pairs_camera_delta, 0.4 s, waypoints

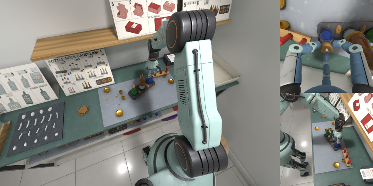R 87 -156 824, -1 54 84, -98 16 -11, 35, tips 0 -25 146, 23 13 146, -22 13 147. Base. Head -20 57. Camera 746, 0 -54 -84

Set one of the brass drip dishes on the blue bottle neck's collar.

position x=+19 y=-11 z=-14 grip=+36 thumb thumb_x=+0 thumb_y=-18 thumb_z=+1 index index_x=+15 index_y=+9 index_z=+0 middle middle_x=-15 middle_y=+9 middle_z=+0
